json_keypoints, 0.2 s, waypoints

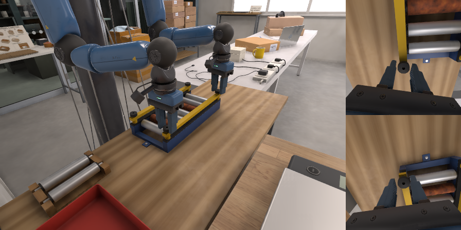R 443 -128 97, 0 1 -100, -100 3 0, 34. L 449 213 96, 0 0 -100, -96 26 0, 34. Base. Camera 766 -497 435, -54 66 -52, 79 61 -4
{"right": {"points": [442.6, -128.7, 217.0, 469.4, -128.7, 97.0, 415.8, -127.3, 97.0]}, "left": {"points": [448.6, 212.6, 215.9, 422.9, 219.9, 95.8, 475.1, 205.6, 96.0]}, "base": [0.0, 0.0, 0.000]}

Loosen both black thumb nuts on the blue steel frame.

{"right": {"points": [441.4, -128.7, 216.9, 456.8, -150.7, 96.9, 427.2, -106.1, 96.9]}, "left": {"points": [448.8, 212.1, 215.9, 439.8, 237.5, 95.9, 458.0, 186.7, 95.9]}, "base": [0.3, -0.3, 0.000]}
